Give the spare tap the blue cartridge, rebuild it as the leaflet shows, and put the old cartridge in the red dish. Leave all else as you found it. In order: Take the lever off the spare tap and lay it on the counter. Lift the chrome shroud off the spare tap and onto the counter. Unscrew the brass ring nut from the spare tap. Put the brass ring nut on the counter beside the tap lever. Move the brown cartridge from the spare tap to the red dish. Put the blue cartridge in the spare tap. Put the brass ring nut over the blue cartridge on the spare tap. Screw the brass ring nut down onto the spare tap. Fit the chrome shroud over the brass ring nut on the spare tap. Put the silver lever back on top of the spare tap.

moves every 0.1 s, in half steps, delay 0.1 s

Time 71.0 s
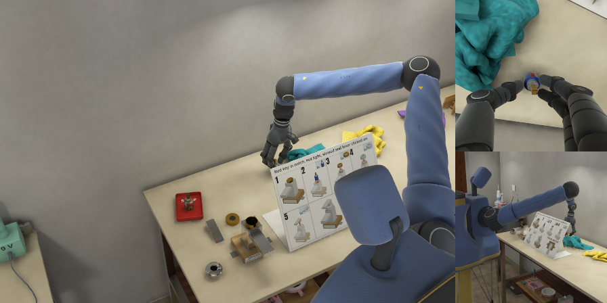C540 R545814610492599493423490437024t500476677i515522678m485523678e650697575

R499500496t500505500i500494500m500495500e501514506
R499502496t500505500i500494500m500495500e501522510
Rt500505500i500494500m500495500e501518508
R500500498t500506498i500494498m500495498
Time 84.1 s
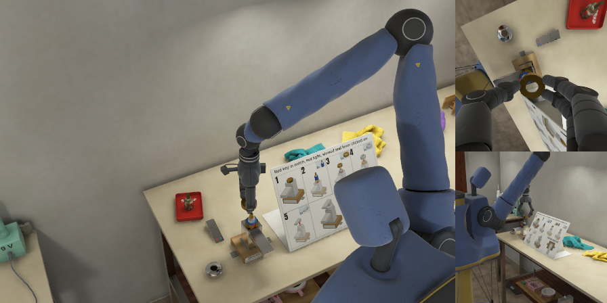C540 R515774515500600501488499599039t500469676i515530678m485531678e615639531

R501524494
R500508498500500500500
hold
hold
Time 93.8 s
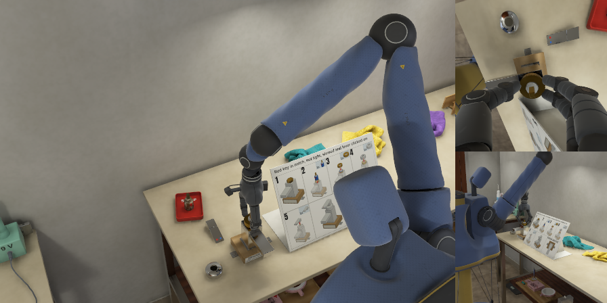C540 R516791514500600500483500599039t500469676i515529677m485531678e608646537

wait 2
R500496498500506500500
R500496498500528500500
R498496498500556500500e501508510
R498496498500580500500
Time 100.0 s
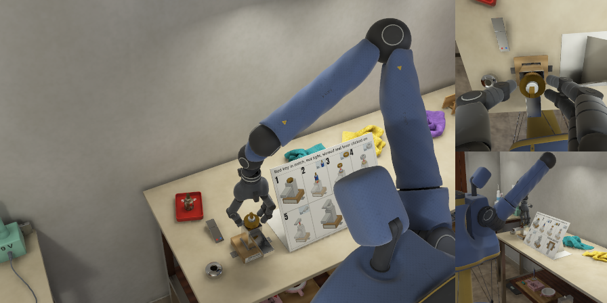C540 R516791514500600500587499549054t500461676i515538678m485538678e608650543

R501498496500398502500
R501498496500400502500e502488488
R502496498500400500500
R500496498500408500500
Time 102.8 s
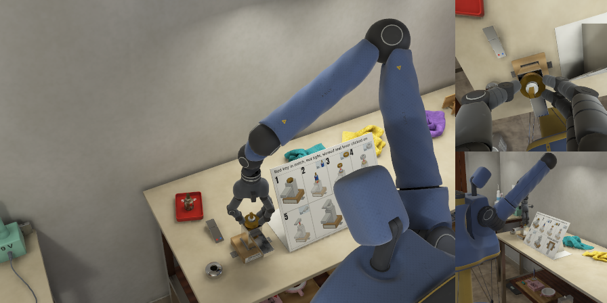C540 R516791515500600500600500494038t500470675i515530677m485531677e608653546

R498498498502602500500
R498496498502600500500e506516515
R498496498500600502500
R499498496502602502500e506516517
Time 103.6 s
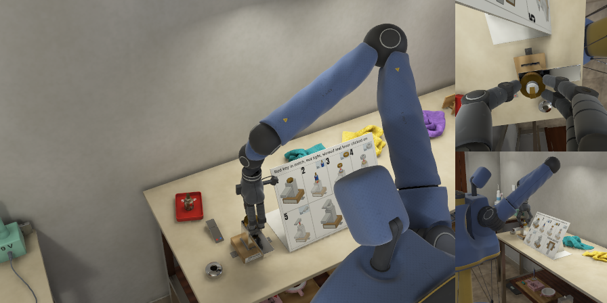C540 R516791515500600500505500400038t500469675i515530677m485530677e609660552

R497498496502602500500
R497498496502602500500e504514514
R497498496502600500500
R497498496502600500500e502514512
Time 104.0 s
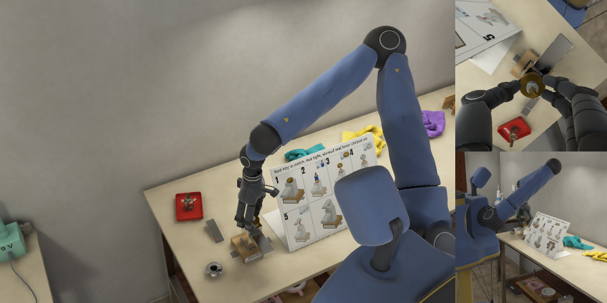C540 R517791515500600500437500422038t500469675i515530677m485530677e610663555

R497498496500602500500
R497498496500600500500e502514512
R495498497500588500500
R495498497502572498500
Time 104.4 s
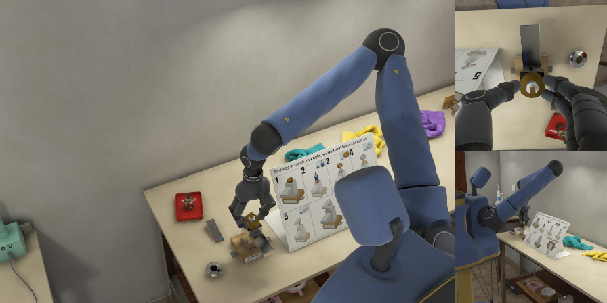C540 R517791515500600500402500481038t500469675i515530677m485530677e610665557

R495498497502542500500
hold
hold
hold
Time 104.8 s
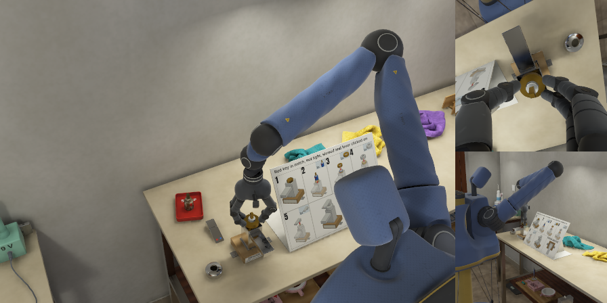C540 R517791515500600501400500500038t500469675i515530677m485530677e609666558

R496498499500502498500t500519494i500485496m500484496
R496498499500504498500t500501500i500499500m500499500
R496498499500504500500t500499500i500501500m500501500
R498498498500498500500t500499500i500503500m500503500
R500498498500474500500t500499499i500504500m500504500e506496497
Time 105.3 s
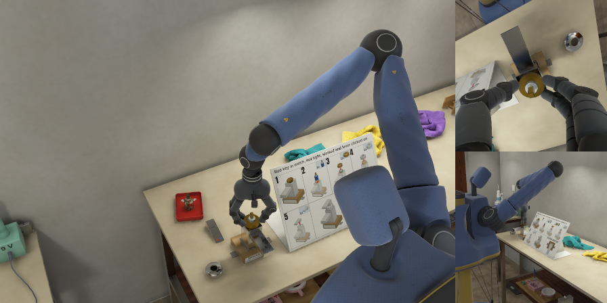C540 R516791515500600500400500502043t500465676i515531678m485531678e609666558

R500498498500450500500t500498499i500504500m500504500
R500498498500426500500m500503500e503490494
R498498498500410500500
R498498498500402500500e503488492
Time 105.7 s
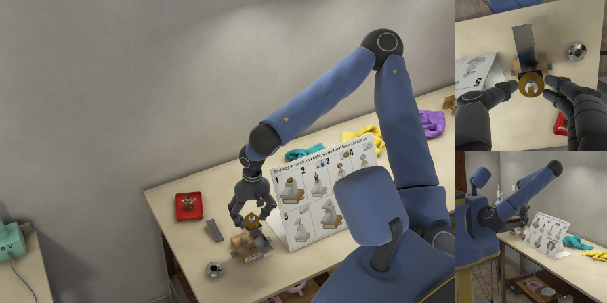C540 R516791515500600500407500463049t500463675i515535678m485535678e609664556

R500498498500404500500t500500501i500502500m500502500
R500496498500404500500t500499501e503490492
R498498498500402500500t500498501e501488492
R498498498500402500500
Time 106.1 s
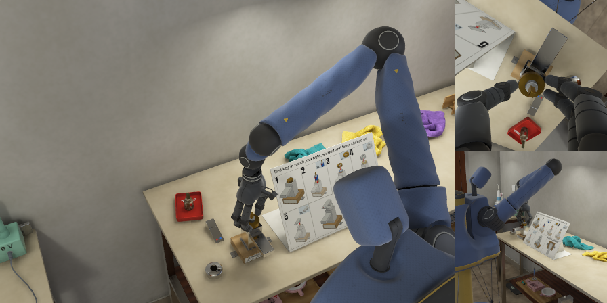C540 R516791515500600500454500411052t500463676i515536678m485537678e609661554

R497498496500402500500e501490492
R497498496500398500500e500488488
R497498496500398500500
R499498496500400500500e501488490
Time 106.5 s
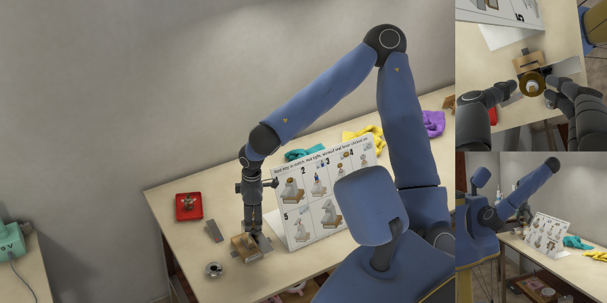C540 R516791515500600500524500403053t500461676i515537678m485537678e609659551

R499496496500400500500
R499496496500398500500e500486488
R497498496498398500500
R497498496498398500500e500488488
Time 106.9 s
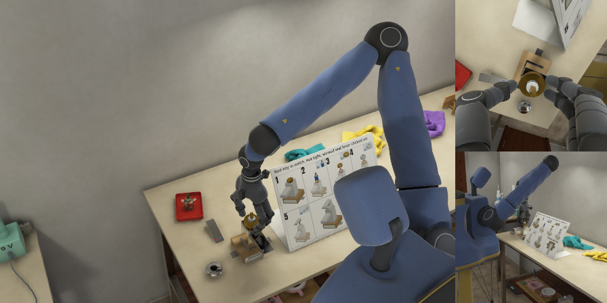C540 R516791515500600500583500444053t500461676i515537678m485537678e608656548

R499498496500398500500
R499498496500398502500e500484486
R499498496500398502500
R499498496500398500500e500488488
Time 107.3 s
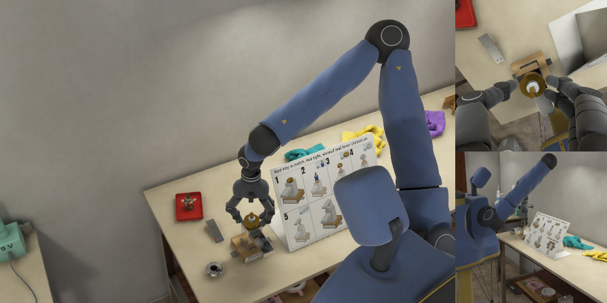C540 R516791515500600500599500514053t500461676i515537678m485537678e608652545

R501498496500398500500
R501498496500398500500e500488486
R501496496500400500500
R499496496500400500500e500486486
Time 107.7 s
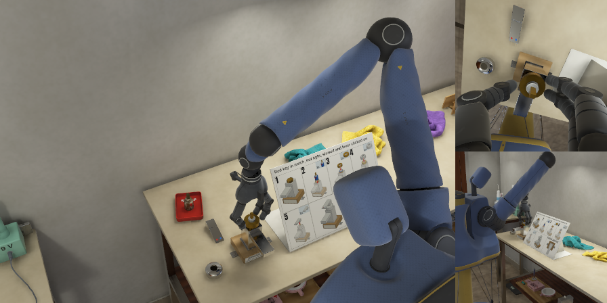C540 R516791514500600500564500577053t500461676i515537678m485537678e608649541

R500498498500398500500
R502498498500408500500e500488488
R501498496498422500500
R502498498500448500500
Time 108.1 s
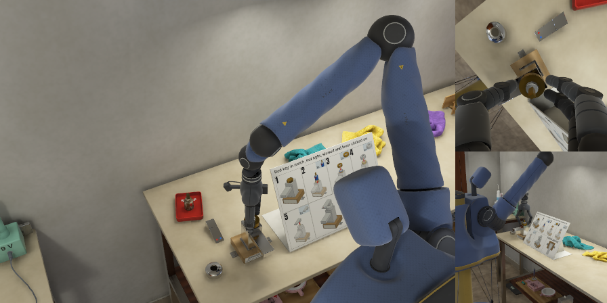C540 R516791514500600500500500600053t500461676i515537678m485537678e608646538

R500498498500476500500
hold
R499498496500500500500
hold
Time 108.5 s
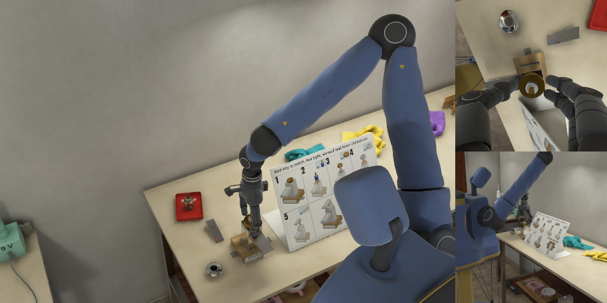C540 R516791514500600500483500599053t500461676i515537678m485537678e608646538

R500498498
Rt500504500i500497500m500497500
Rt500511500i500489500m500489500
Rt500511500m500489500
Rt500503500i500498500m500498500
Rt500516494i500489496m500489496
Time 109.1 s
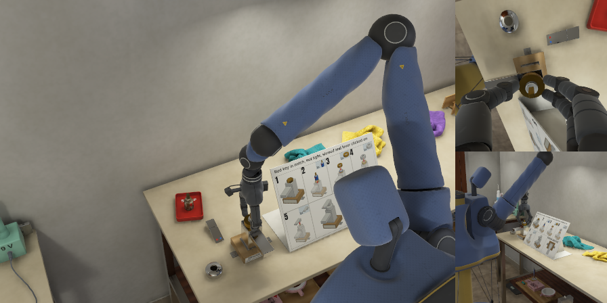C540 R516791514500600500483500599042t500467677i515531678m485531678e608646538

Rt500531487i500478492m500478492
R499498496500504500500t500537483i500473490m500472490
R498498498500526500500t500535484e500502502
R498498498500554500500t500537483i500471490m500470489
R498498498500578500500
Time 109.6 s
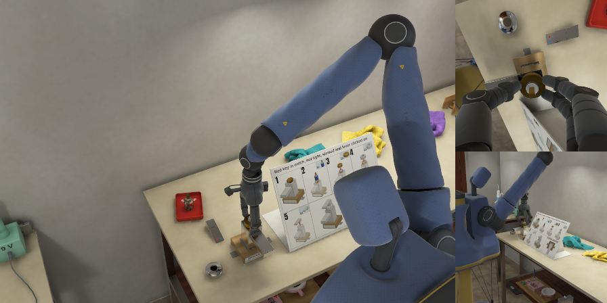C540 R516791514500600500495500600038t500469676i515530677m485531677e608647539

R498498498500594500500e503516520
R498498498500600500500
R498498498500602500500e500516518
R498498498500602500500
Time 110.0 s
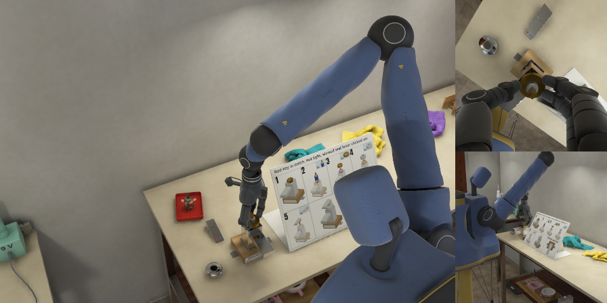C540 R516791514500600500558500581038t500470675i515530677m485531677e608650542

R498498498500600500500
R498498498500600500500e502520518
R498498498500602500500
R498498498500602500500e502516516
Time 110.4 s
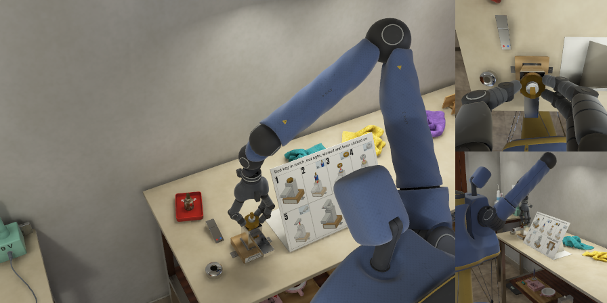C540 R516791515500600500598500522038t500470675i515530677m485531677e608653545

R498498498500600500500
R498498498500602500500
R498498498500602500500e504520518
R499498496502602500500
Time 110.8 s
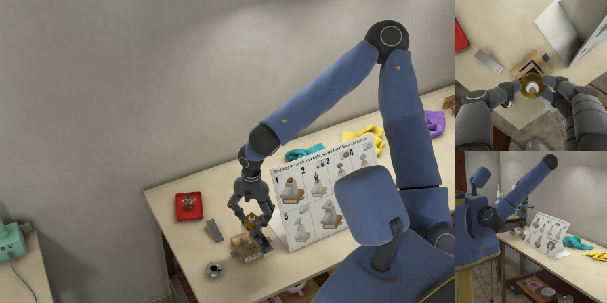C540 R516791515500600500587500451038t500470675i515530677m485531677e609656549

R497498496502602500500e504516516
R497498496500602500500
R497498496500602502500e506518517
R497498496502600502500
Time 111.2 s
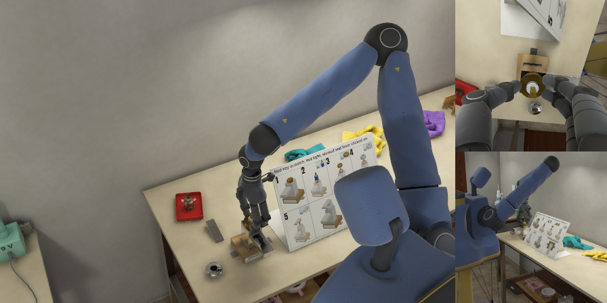C540 R516791515501600500532499405038t500470675i515530677m485531677e609659552

R497498496502600500500e504516516
R497498496500602500500
R497498496500602500500e504516514
R497498496502602500500
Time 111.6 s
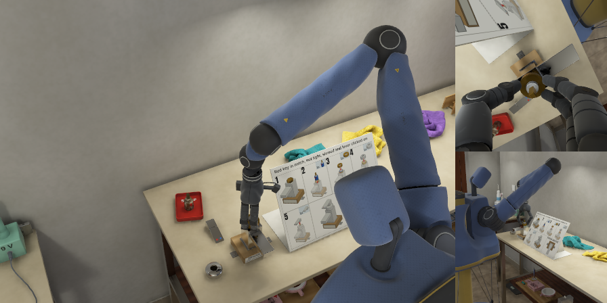C540 R517791515500600500461500408038t500470675i515530677m485530677e610662555

R497498496502602500500e499512510
R495498497502602500500
R495498497502600500500e500516512
R495498497502588500500
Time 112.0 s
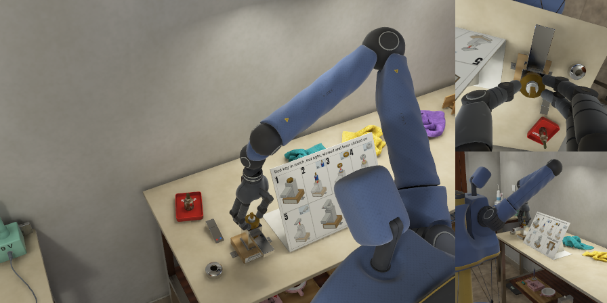C540 R517791515500600500409500458038t500469675i515529677m485530677e609665557

R495498497502572500500e501510508
R495498497500542500500
R496498499500516500500
hold
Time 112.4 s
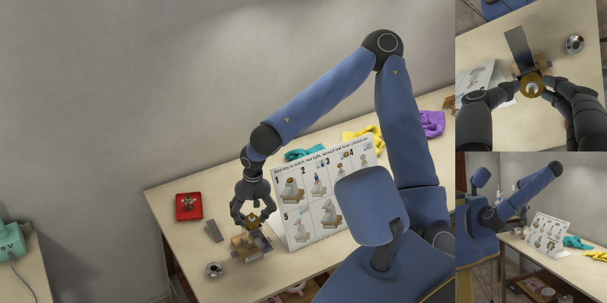C540 R517791515500600500400500498038t500469675i515529677m485530677e610666558

hold
R497498496t500519494i500486496m500485496
R497496496t500501500i500499500m500499500
Rt500499500i500501500m500501500
R499496496t500498500i500503500m500502500
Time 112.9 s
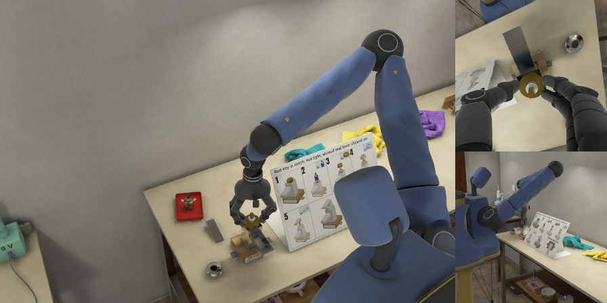C540 R517791515500600500400500498042t500467676i515530677m485531678e610666558

Rt500498500i500504500m500504500
R499492496t500493500i500509500m500508500
R499466496t500488500i500511500m500512500
R499436496t500491500m500509500e526470480
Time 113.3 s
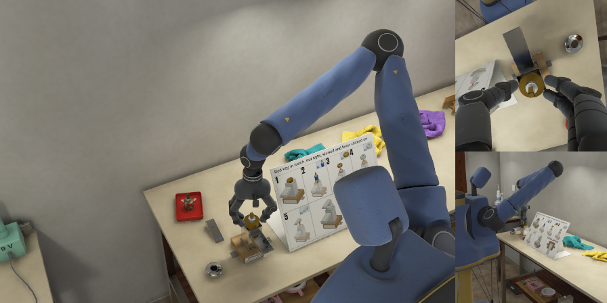C540 R517789514500600500400500499056t500460676i515538677m485539678e611665557

R499412496m500505500e532458469
R495410493e526458468
R477434481500498500500i500501501
R455472468500494500500
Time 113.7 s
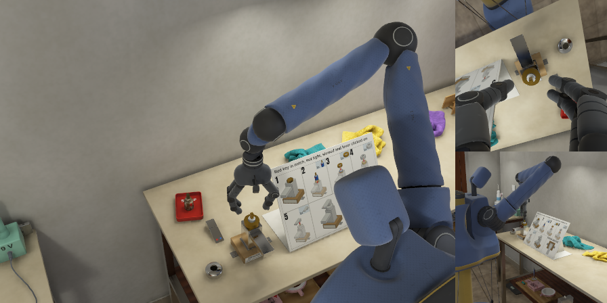C540 R515772513499600500400499498065t500455676i515543677m485543678e615657550

R433516451500490498500
R417544439500488498500e389512487
R416564433500486500500e381520486
R421574436500484502500e384532490
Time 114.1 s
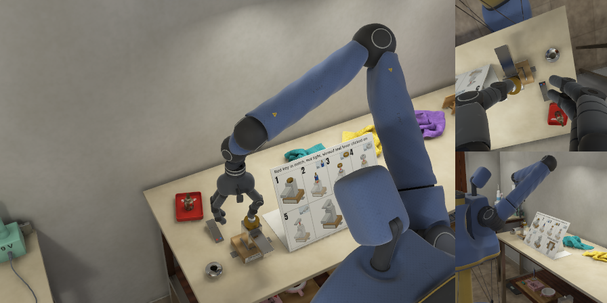C540 R499779502501600500400501490066t500455676i515543678m485543678e593658546

R432586443500484502500e389544497
R439596450500486502500e393554498
R454600462500488502500e410560504
R470600474500490502500e429562512
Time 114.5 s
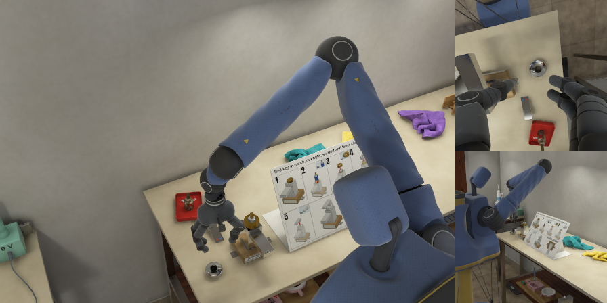C540 R487799492501600500402501480066t500455676i515543678m485543678e571667545

R486586486e452554517
R495564495e470542516
R500534498e490524514
hold
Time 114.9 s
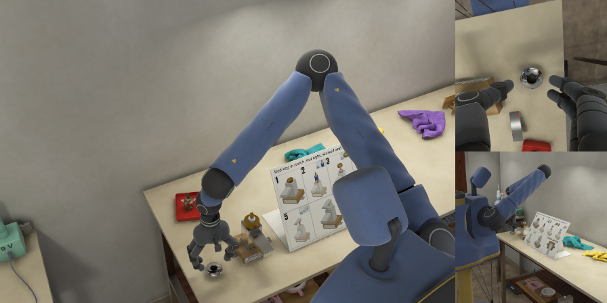C540 R485813490501600500403501478066t500455676i515543678m485543678e563676547

hold
hold
R499524496
R499548496
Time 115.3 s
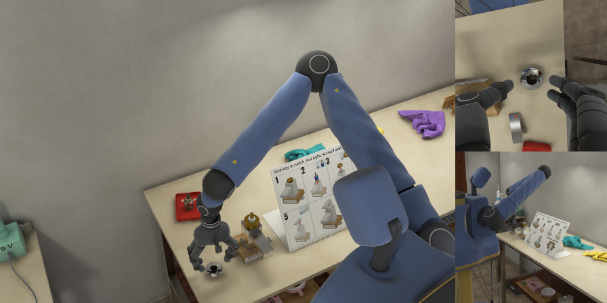C540 R485814490500600500403500478066t500455676i515543678m485543678e562677547

R499552496
R499534496e487522508
R501516496500500502500e494508503
Re501504504
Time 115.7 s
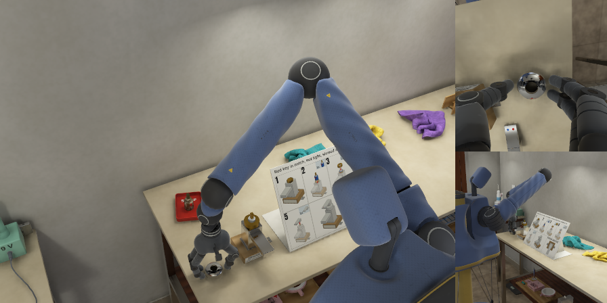C540 R485823490500600500403500478066t500455676i515543678m485543678e558682548

hold
hold
Rt500504501i500496500m500496501
Rt500512501i500488500m500488501
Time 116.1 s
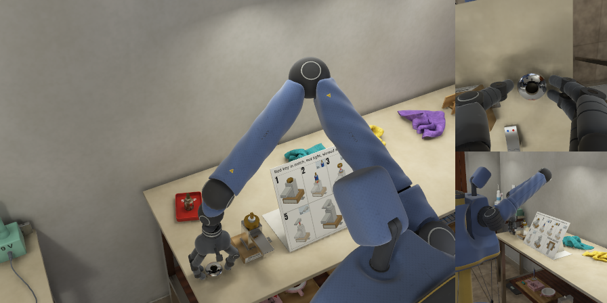C540 R485823490500600500403500478065t500456676i515543678m485543678e559682549

Rt500512500i500488500m500488500
Rt500508500i500493500m500493500
Rt500505498i500498499m500497498
R500498498t500512496i500492497m500491497
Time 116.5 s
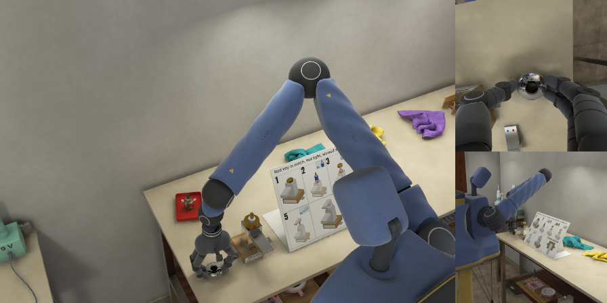C540 R485823490500600500403500478050t500463677i515535679m485536679e559682549

Rt500520494i500486496m500485496
hold
R500492498t500520494i500485496m500483496
R500464498
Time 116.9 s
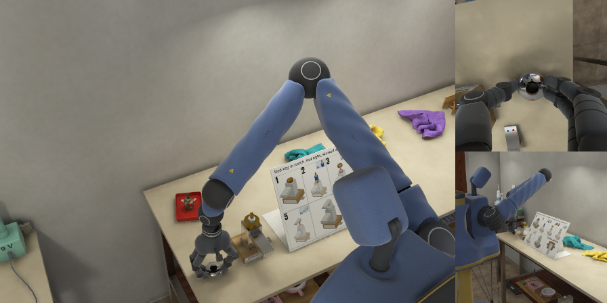C540 R485822490500600500403500478047t500465676i515534678m485536678e559682549

R500430498
R504396499500496500500e548438483
R509378505500492498500e562426479
R520372515500490498500e578426483
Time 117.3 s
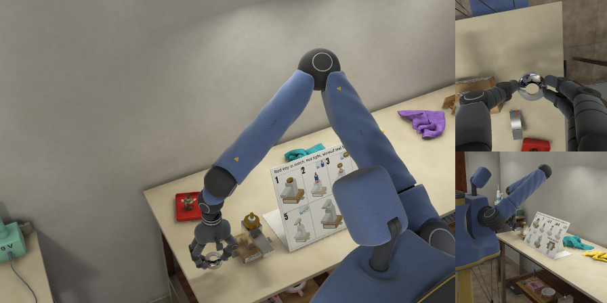C540 R486803491500600500403500475047t500465676i515534678m485535678e569670545

R534378526500488500500e591434490
R554392541500486500500e607444500
R570404553500484498500e618454506
R585424563500486498500e625468511
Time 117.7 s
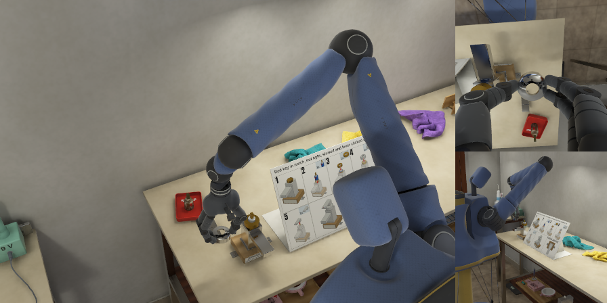C540 R497780499499600500406499466047t500465676i515534678m485535678e591657545

R590444568500488498500e623480515
R588468565500490498500e611492517
R574492556502492498500
R547518534502494498500
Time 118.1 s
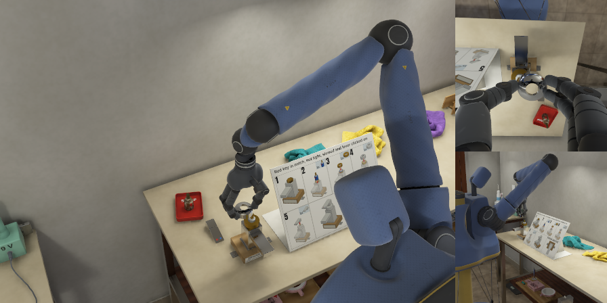C540 R514773513499600500409499458047t500465676i515534678m485535678e615655549

R520532513
R502528500
hold
R499498496
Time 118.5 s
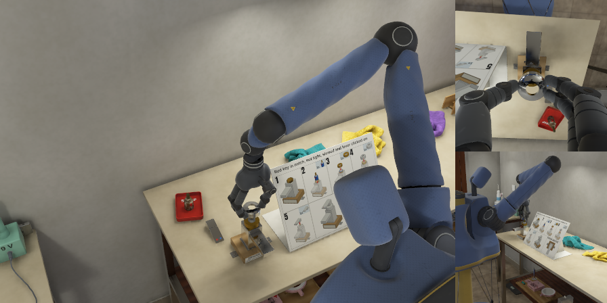C540 R517778515500600500410500457047t500465676i515534678m485535678e615658551

hold
hold
hold
R499516496
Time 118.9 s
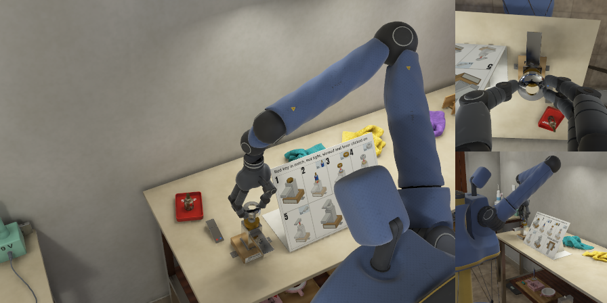C540 R517778515500600500410500457047t500465676i515534678m485535678e616658551

R499534496e487516512
R500542498
R500538498
R500534498
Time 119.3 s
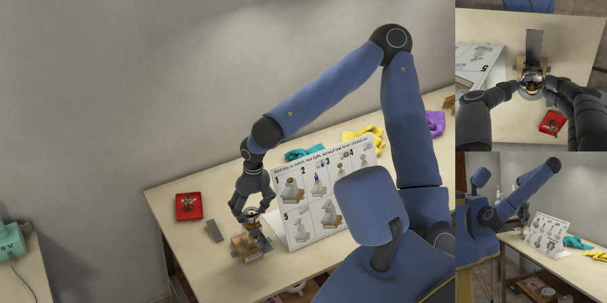C540 R517786515500600500410500457047t500465676i515534678m485535678e612661554

R499528496
R499522496
R499518496
R500510498
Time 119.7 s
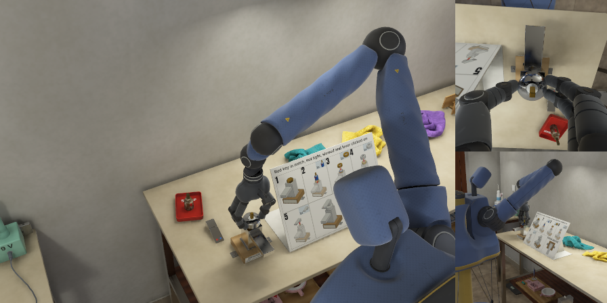C540 R517792515500600500410500457047t500465676i515534677m485535678e610664556

R500502498
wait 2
Rt500510498i500493499m500492499
R500500498t500501500i500499500m500499500
Rt500498500i500501500m500501500
R499496496t500497500i500502500m500503500
R497482496t500497500i500503500m500503500e507488491
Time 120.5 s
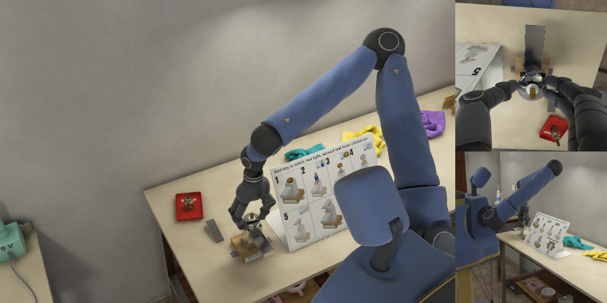C540 R517792515500600500410500457051t500463676i515536678m485537678e610664556

R498466498t500497500i500503500m500503500
R497470496i500503500
Rt500498500m500501500
Rt500498500
